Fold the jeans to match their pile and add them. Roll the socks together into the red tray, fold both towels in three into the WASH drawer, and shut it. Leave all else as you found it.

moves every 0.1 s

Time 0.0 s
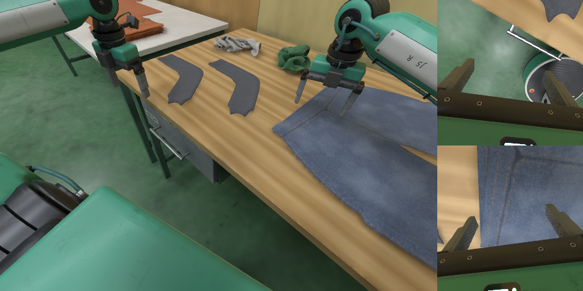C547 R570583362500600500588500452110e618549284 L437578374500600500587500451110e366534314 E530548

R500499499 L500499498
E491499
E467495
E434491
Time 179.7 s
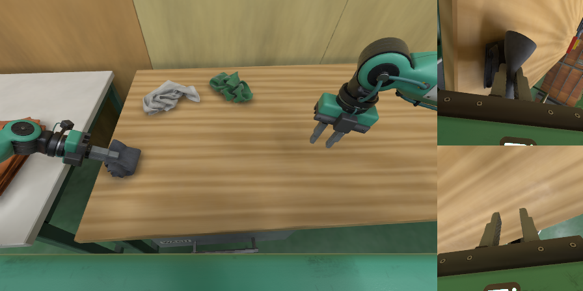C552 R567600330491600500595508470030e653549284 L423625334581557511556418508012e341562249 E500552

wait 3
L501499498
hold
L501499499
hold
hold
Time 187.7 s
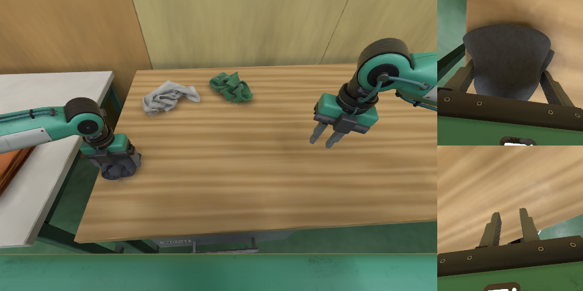C552 R567600330491600500595508470030e653549284 L423634332500600500599500513099e349562278 E500552

L501499499500500500496
hold
L500499499500500500496
hold
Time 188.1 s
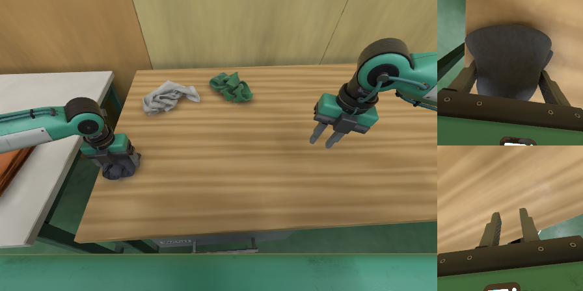C552 R567600330491600500595508470030e653549284 L424634332500600499599500513091e349562278 E500552

L500499499501500500496
hold
L500500499500500500496
hold
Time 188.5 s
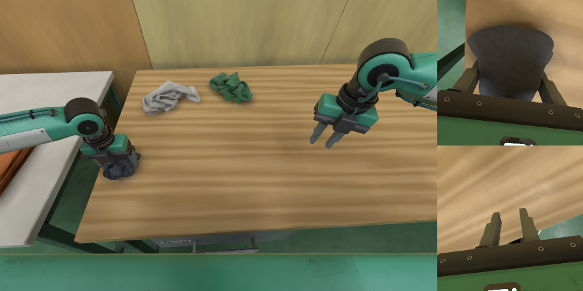C552 R567600330491600500595508470030e653549284 L424634332500600500599500513084e349562278 E500552

L500499500500500500496
hold
L500499499500500500496
hold
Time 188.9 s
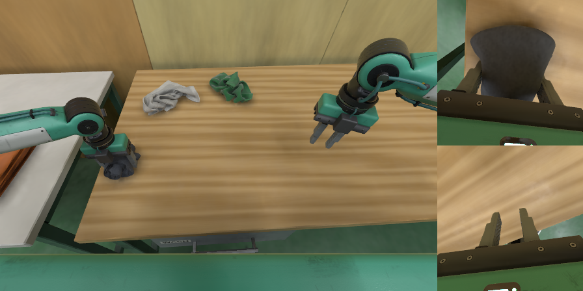C552 R567600330491600500595508470030e653549284 L424634332501600500599500513076e349562278 E500552

L500500499500500500496
hold
L500499499500500500496
hold
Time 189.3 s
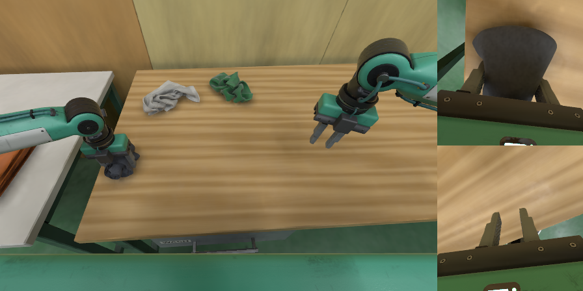C552 R567600330491600500595508470030e653549284 L424634332501600500599500513068e349562278 E500552

L500499499500500500496
hold
L500499499500500500496
hold
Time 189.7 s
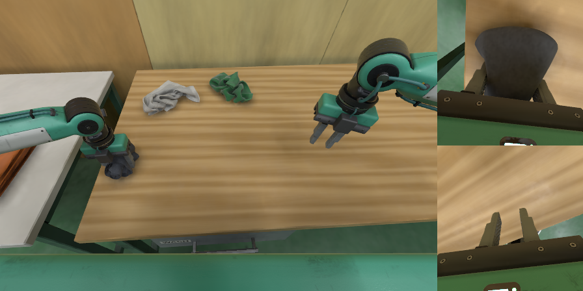C552 R567600330491600500595508470030e653549284 L424634331501600500599500513060e349562278 E500552

L500499500500500500496
hold
L500500499500500500496
hold
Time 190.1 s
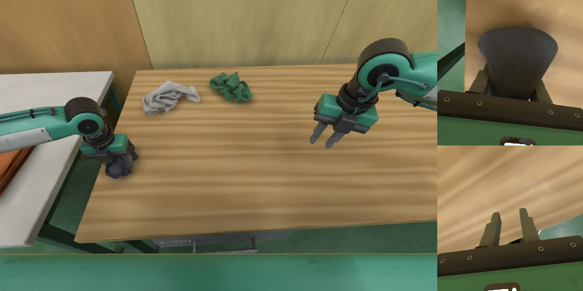C552 R567600330491600500595508470030e653549284 L424634332501600499599500513053e349562278 E500552

L500499499501500500496
hold
L500499499500500500496
hold
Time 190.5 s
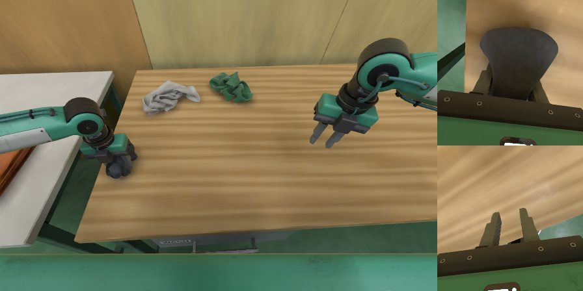C552 R567600330491600500595508470030e653549284 L424634332501600500599499513046e349562278 E500552

L500500499500500500496
hold
L500500499500500500496
hold
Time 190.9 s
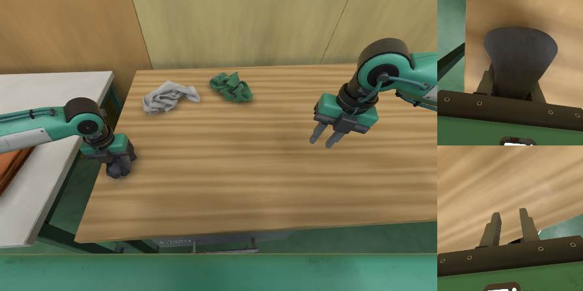C552 R567600330491600500595508470030e653549284 L424634332501600500599499513039e349562278 E500552

L500499499500500500496
hold
L500499499500500501496
hold
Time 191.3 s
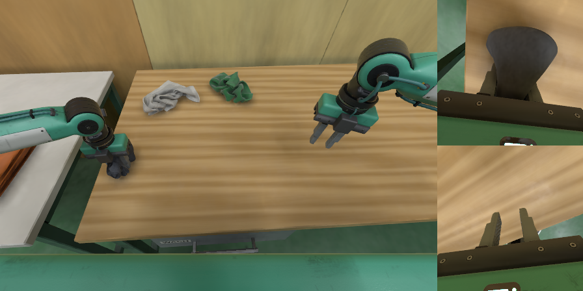C552 R567600330491600500595508470030e653549284 L424634332500600500599500513033e349562278 E500552

L500500500500500500496
hold
L500500499500500500496
hold
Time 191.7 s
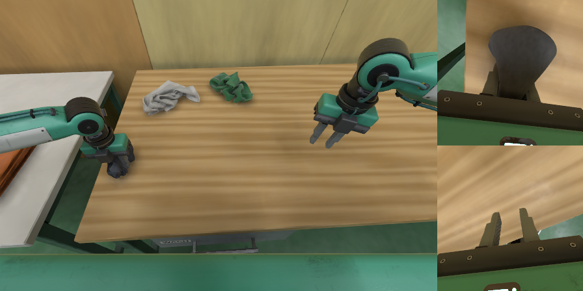C552 R567600330491600500595508470030e653549284 L424634332500600500599500513028e349562278 E500552

L500500499500500500496
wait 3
L500500499500500500496
hold
L501500499
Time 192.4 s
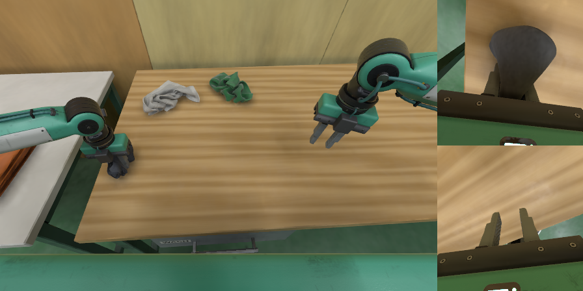C552 R567600330491600500595508470030e653549284 L424634332500600499599500513025e349562278 E500552

hold
L500500499501500500496
hold
L500500499500500500500
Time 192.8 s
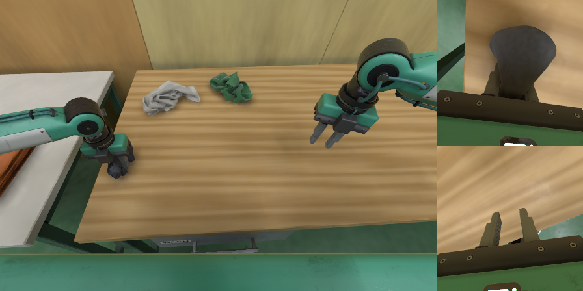C552 R567600330491600500595508470030e653549284 L424634332500600500599500513025e349562278 E500552

hold
hold
L500497499
L501487499
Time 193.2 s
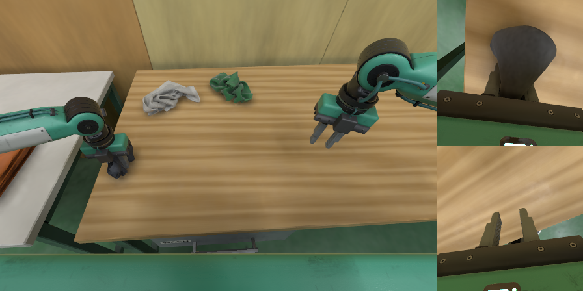C552 R567600330491600500595508470030e653549284 L424633331500600500599500513025e349562278 E500552

L502474500
L506461500
R501499499 L511453500500500500506
R505497499 L522455500500502500500e509484519
